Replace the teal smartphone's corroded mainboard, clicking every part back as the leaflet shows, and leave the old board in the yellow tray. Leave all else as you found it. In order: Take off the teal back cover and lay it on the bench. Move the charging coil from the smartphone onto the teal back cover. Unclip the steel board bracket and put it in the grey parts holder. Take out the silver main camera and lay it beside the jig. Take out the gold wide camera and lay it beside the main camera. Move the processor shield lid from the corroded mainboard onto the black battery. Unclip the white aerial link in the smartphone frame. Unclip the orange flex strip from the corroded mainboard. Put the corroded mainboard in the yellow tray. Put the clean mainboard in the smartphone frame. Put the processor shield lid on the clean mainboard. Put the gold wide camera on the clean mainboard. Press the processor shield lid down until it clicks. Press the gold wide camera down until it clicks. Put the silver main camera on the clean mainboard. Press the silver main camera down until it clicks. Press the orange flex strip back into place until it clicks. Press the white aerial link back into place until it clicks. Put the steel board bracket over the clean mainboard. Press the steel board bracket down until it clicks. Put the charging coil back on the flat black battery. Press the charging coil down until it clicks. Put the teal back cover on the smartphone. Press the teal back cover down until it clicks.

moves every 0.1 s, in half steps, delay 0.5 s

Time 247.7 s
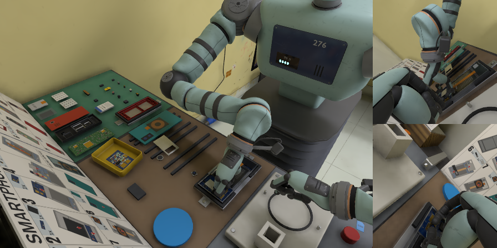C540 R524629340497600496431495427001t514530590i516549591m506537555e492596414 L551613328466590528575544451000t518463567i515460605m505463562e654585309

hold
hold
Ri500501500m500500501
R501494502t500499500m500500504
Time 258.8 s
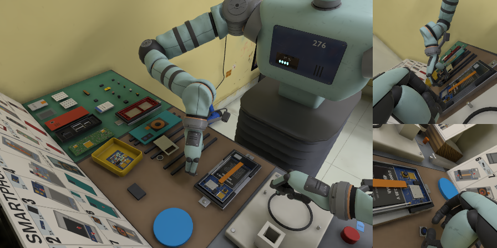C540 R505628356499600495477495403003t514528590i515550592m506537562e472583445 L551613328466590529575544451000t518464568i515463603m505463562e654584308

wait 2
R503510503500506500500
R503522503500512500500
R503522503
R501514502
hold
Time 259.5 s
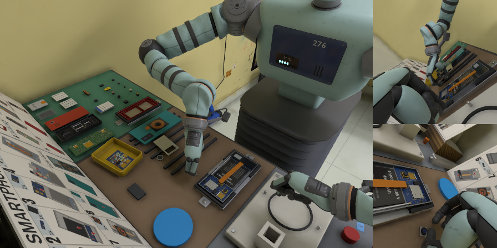C540 R505628356499600495477495403003t514528590i515550592m506537562e472583445 L551613328466590529575544451000t518464568i515463603m505463562e654584308

hold
Ri499501500
hold
Rt501502500i500498500
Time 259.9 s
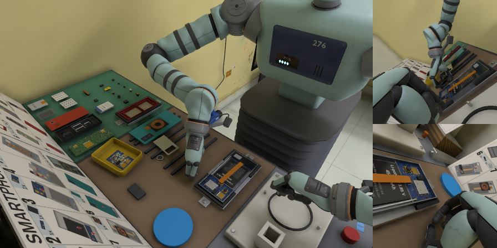C540 R506632356499600495472495404003t514528590i515550592m506537562e473587445 L551613328466590529575544451000t518464568i515463603m505463562e654584308

Rt500504500i500495500
hold
Rt500504501i500501500
Rt500501499i500498499m500500499
Rt501502498i501496498m500500497
hold
Rt501503499m500500497
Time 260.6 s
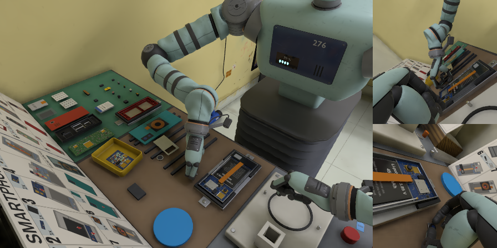C540 R506633356499600495472495404001t515529590i515550592m506537562e473587445 L551613328466590529575544451000t518464568i515463603m505463562e654584308

R501500504t500503499m500500497
hold
hold
R501496502m500500497
R501492502
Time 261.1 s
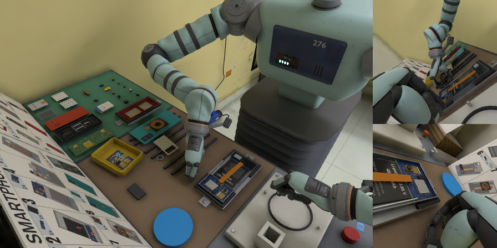C540 R506633356499600495472495404001t515529590i515549592m506537560e473587445 L551613328466590529575544451000t518464568i515463603m505463562e654584308

R501492502i500497499
hold
Rm500500501
Rt500502499i500498499
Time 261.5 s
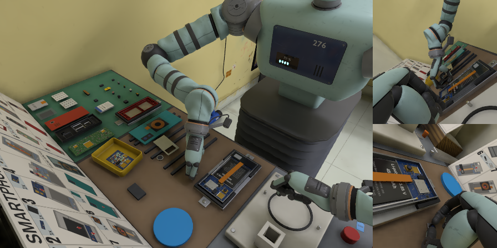C540 R506633356499600495472495404001t515529590i515549592m506537557e473587445 L551613328466590529575544451000t518464568i515463603m505463562e654584308

R501494502m500500502
R501486502
R501478502t501502499
R501474502
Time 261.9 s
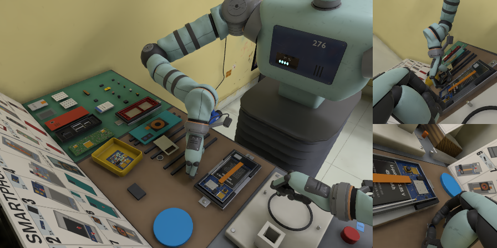C540 R506632356499600495472495404001t514529590i515549592m506537555e473587445 L551613328466590529575544451000t518464568i515463603m505463562e654584308

R502474499
R509480493500496500500
R515486485500490500500
R517490480500488500500
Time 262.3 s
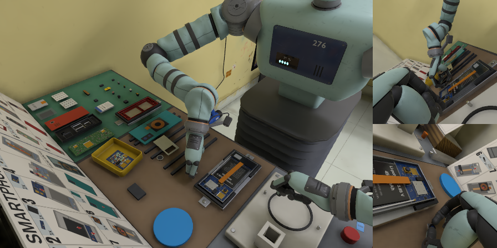C540 R506631356499600495472495404001t514529590i515549592m506537557e473586445 L551613328466590529575544451000t518464568i515463603m505463562e654584308

R517494480500488500500
R519496480500486500500
R519496480500486500500
R519496480498486501500
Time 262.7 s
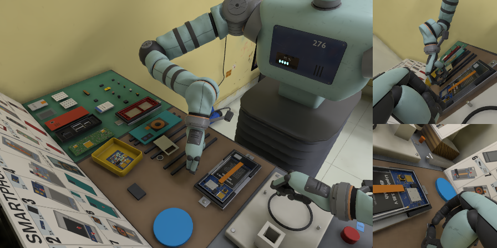C540 R507626356499600495473495404001t515529590i515549592m506537557e472584443 L551613328466590529575544451000t518464568i515463603m505463562e654584308

R519496480498488499500
R519496480499488498500
R519496478500486500500
R519496480500486500500
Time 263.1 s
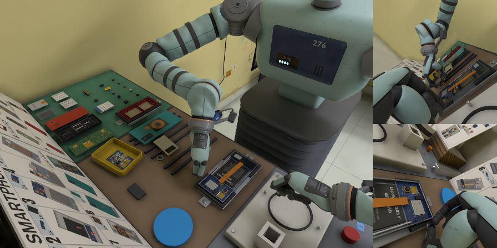C540 R510625351499600495483495402001t515529590i515549592m506537557e473584438 L551613328466590529575544451000t518464568i515463603m505463562e654584308

R517496480500488500500
R519498480498488501500
R519496480498486501500
R517496480500486500500
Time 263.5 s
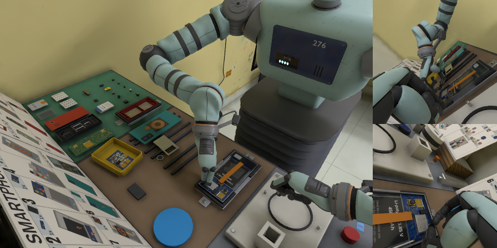C540 R514625346500600495492495400001t515529590i515549592m506537557e474584433 L551613328466590529575544451000t518464568i515463603m505463562e654584308

R516496483500488500500
R510496491
R503496497
hold
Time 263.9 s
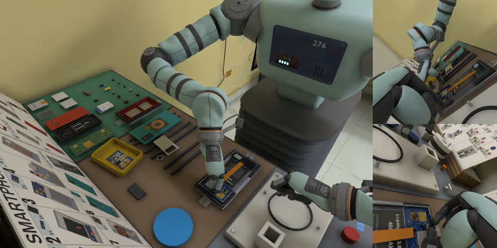C540 R518625341500600495502495400001t515529590i515549592m506537557e476584428 L551613328466590529575544451000t518464568i515463603m505463562e654584308

hold
hold
hold
hold
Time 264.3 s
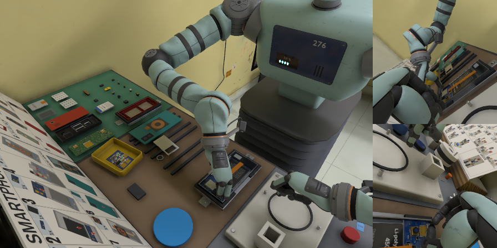C540 R522625337500600495511495401001t515529590i515549592m506537557e477583424 L551613328466590529575544451000t518464568i515463603m505463562e654584308

R499496504
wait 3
R501504502500498500500
R501510502
R501510502
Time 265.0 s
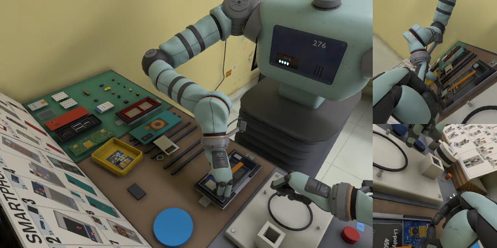C540 R522625337500600495511495401001t515529590i515549592m506537557e477583424 L551613328466590529575544451000t518464568i515463603m505463562e655584308

R502510501
R502508501
R501504502
Rt499503499
hold
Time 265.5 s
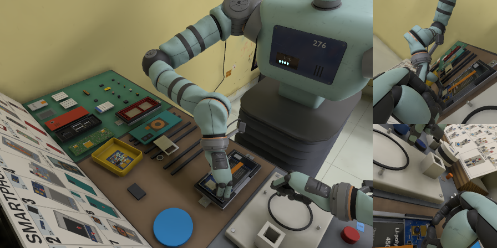C540 R521627337500600495511495401001t515529590i515549592m506537557e478584424 L551613328466590529575544451000t518464568i515463603m505463562e655584308

R501500502
hold
Rt500502499
Rt500501500i500499500
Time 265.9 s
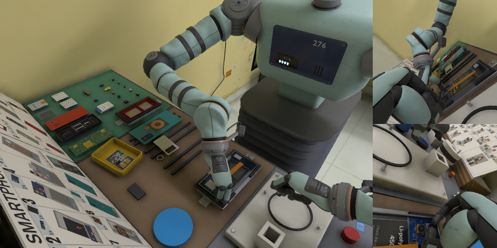C540 R522628337500600495511495401001t515529590i515549592m506537557e478585424 L551613328466590529575544451000t518464568i515463603m505463562e655584308

Rt500499500i500501500
Rt501498500i500502500
hold
Rt500498500
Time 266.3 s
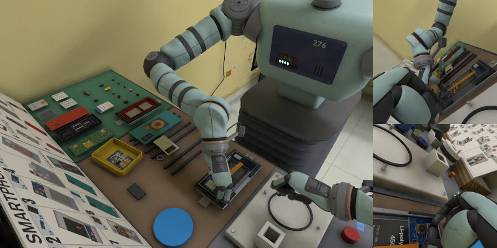C540 R522629337500600495511495401001t514529590i515549592m506537557e478585425 L551613328466590529575544451000t518464568i515463603m505463562e654584308

hold
hold
hold
Rt500499501i500501501
R501494502i499501501
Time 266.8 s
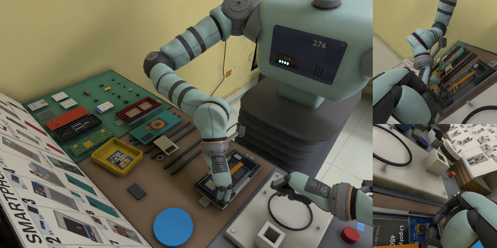C540 R522629337500600495511495401002t515528590i515550591m506537557e478585424 L551613328466590529575544451000t518464568i515463603m505463562e654584308

R501490502
R501484502m500500501
R501476504t500501500i500500499m500500503
R501476504m500500504
R499486502500498500500m500500504
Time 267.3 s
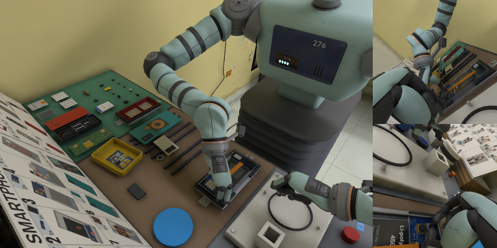C540 R522629337500600495511495401004t514527590i515551592m506537557e478585424 L551613328466590529575544451000t518464568i515463603m505463562e655584308

Rm499500502
R501496502m499500502
hold
R496496507498502501500t500498500i500502500m500500501
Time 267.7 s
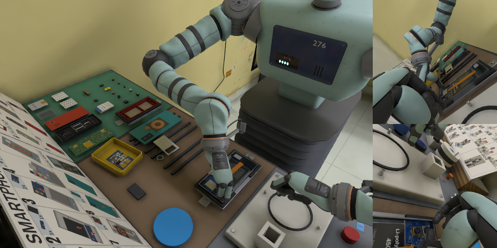C540 R522625337500600495511495401004t514527591i515551592m506537559e477583424 L551613328466590529575544451000t518464568i515463603m505463562e655584308

R489498520498508501500
R479498535500514500500
R467498553500520500500
R457500569498526501500 L493498506
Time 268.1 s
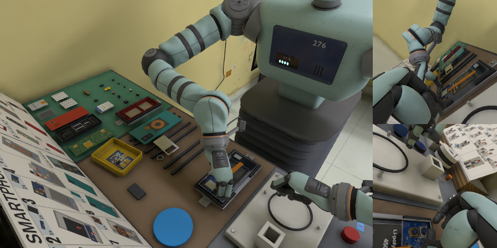C540 R522624337501600495512495401004t514527591i515551591m505537562e477582424 L551613328466590529575544451000t518464568i515463603m505463562e655584308

R450500579498530501500e477494579 L480502510499498498500
R447500584500532500500 L461508515498494499500
R447500584500532500500 L440512522498488499500
R447500582498532501500 L426516524499486496500
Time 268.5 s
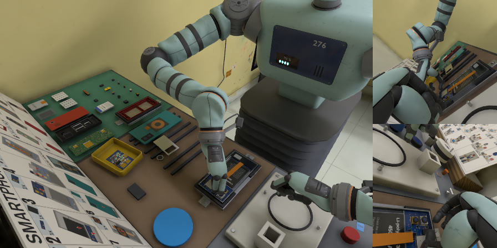C540 R518624342500600495504495400007t514526591i515553591m505537562e476583428 L551613328466589529575544451000t518464568i515463603m505463562e655584308

R445500583498532501500 L418518526497486497500
R449500581500532500500 L420518527498486499500
R453500576500530500500 L432516524498486499500
R462500563501524502500 L451518518498488499500
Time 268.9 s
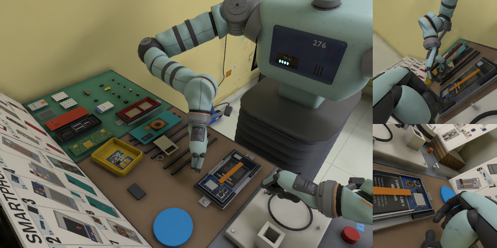C540 R506625361498600493479493403007t514526591i515553591m505537562e470582450 L543615331466590526578543454000t518464568i515463603m505463562e647587307

R473500545501518502500 L477524509
R482498526501512502500 L494524502
R495498510 L500514500
L502506501
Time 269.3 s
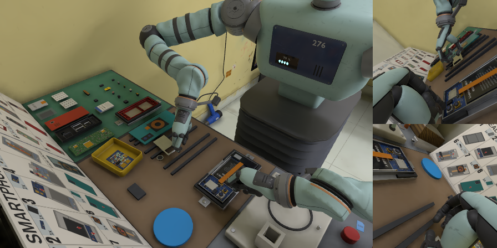C540 R494625378497600492456491410007t514526591i515553591m505537562e470577469 L526620336466591522583540462000t518464568i515463603m505463562e631591306

L504504501
L504504501
L504506501
L504508501
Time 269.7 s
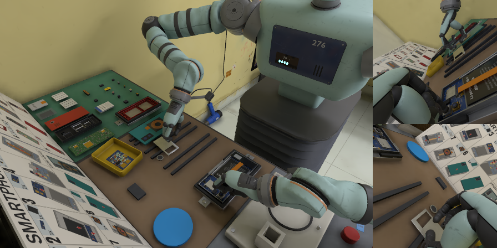C540 R490626385495600492448491415007t514526591i515553591m505537562e471574475 L522625337465591521584540464000t518464568i515463603m505463562e628594308

L504510499i499499501
L504512499
L504514499i499498501
L502516499i499497501
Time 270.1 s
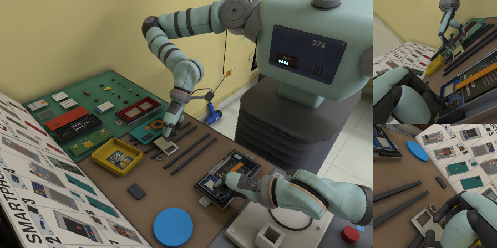C540 R490626385495600492448491415007t514526591i515553591m505537562e471574475 L522626337465591521584540464000t518464568i515463604m505463562e629594308

L502518499
hold
hold
Li500501500
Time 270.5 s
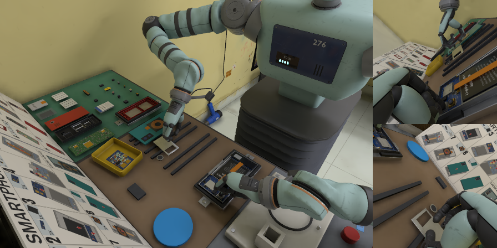C540 R490625385495600492448491415007t514526591i515553591m505537562e471574475 L523626337464591521584541464000t518463567i514459605m505463562e630595309

L496512501
L496508501i500502499
L496506501
L496504501
L496500501
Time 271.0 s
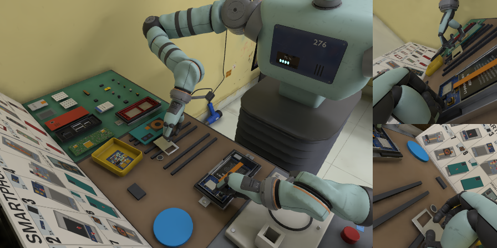C540 R490626385495600492448491415007t514526591i515553591m505537562e471574475 L524626337464591521584541464000t518463567i514458605m505463562e630595309

L498498501i500501500
L498494501
L499488502
L501482504i500499500
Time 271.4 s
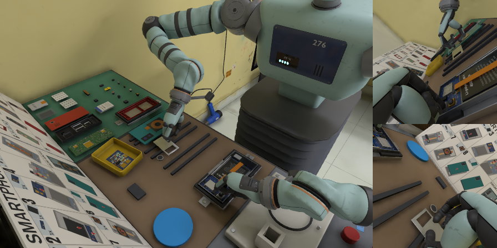C540 R490626385495600492448491415007t514526591i515553591m505537562e471574475 L523626337465591521584541464000t518463567i514460604m505463562e629595308

L502478501
L502474501
L502478501i500501500
hold
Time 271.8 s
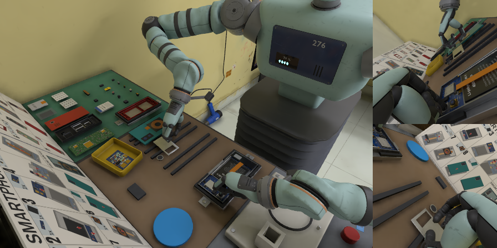C540 R490626385495600492448491415007t514526591i515553591m505537562e471574475 L522625337465591521584540464000t518463567i515460604m505463562e629594308

Li500501500
Li500499500
hold
hold
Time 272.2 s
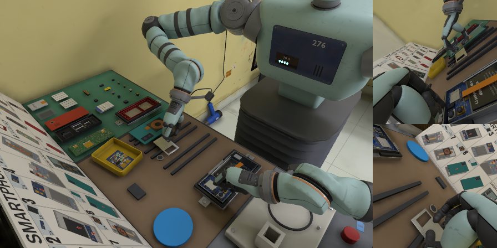C540 R490626385495600492448491415007t514526591i515553591m505537562e471574475 L522621337465591520584540464000t518463567i515460604m505463562e628592307

Li500499501
Li500499500
hold
Li500499501
Li500501500
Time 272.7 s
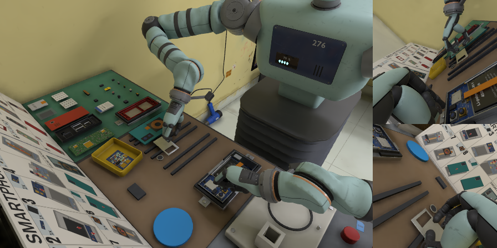C540 R490626385495600492448491415007t514526591i515553591m505537562e471574475 L522620337465591521584540464000t518463567i515462604m505463562e628592307

Li499500500
Li499500500
L508496514i500498501
L517496530i500499500
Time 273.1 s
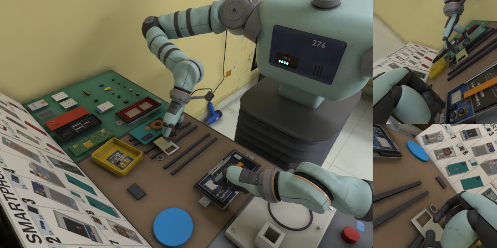C540 R490626385495600492448491415007t514526591i515553591m505537562e471574475 L522620337465591521584540464000t518463567i515461604m505463562e628592307

L526498549i500499500
L533498563
L535500565i500499501
L531504558
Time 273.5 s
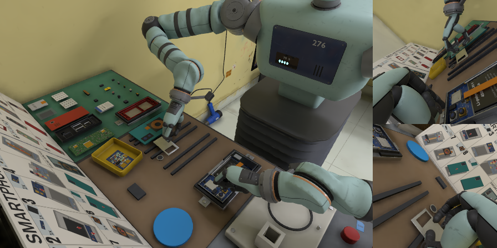C540 R490626385495600492448491415007t514526591i515553591m505537562e471574475 L523620338465591521584540464000t518463567i515461604m505463562e629592307

L519514536
L508524514i499498501
R502498499 L503522503
L502512501
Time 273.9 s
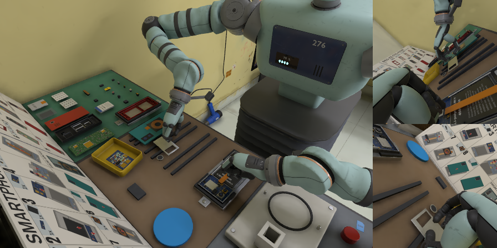C540 R490626385495600492448491415007t514526591i515553591m505537562e471574475 L529620350465591520584540464000t518463568i515462604m505463562e633595309

L504508501
R502496501 L504508501
L506510498
L506514498500500500500
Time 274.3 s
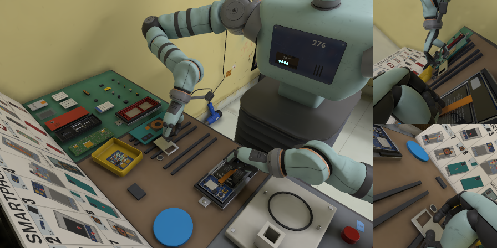C540 R490626385495600492448491415007t514526591i515553591m505537562e471574475 L532625354465591521584540464000t518463567i514459605m505463562e635599312

L504516499
L504518499
L504520499i501503499
Li501504499
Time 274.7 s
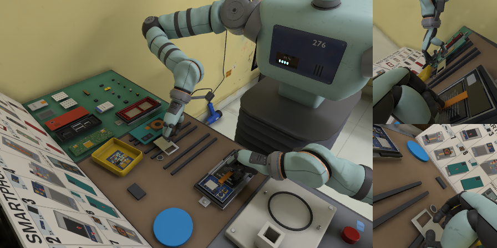C540 R490625385495600492448491415007t514526591i515553591m505537562e471574475 L532626354465591521584541464000t518463567i514459605m505463562e635599312

L500518500i501505499
Li501506498
L498516501i501507498
L498512501i501508497
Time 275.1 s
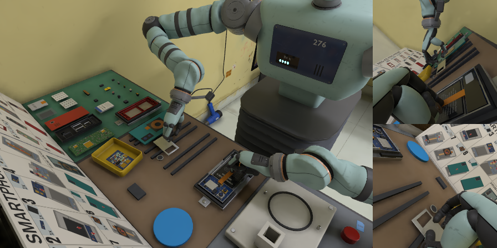C540 R490626385495600492448491415007t514526591i515553591m505537562e471574475 L533627354464591521583542464000t518463567i514455606m505463562e637599312

L496510501
L496508501i501509497
L498506501i502512496
L500502500i502512495
L500500500i502509497
L501496502
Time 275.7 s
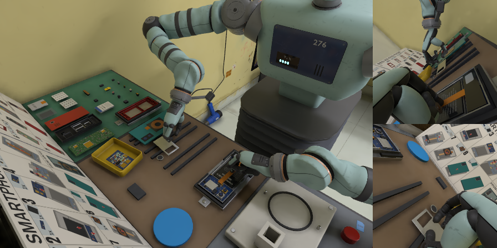C540 R490626385495600492448491415007t514526591i515553591m505537562e471574475 L533626354464591521583542464000t518463567i514455606m505463562e636599312

L501494502i501507497
L501492502
L501486502
L502478501i500498501
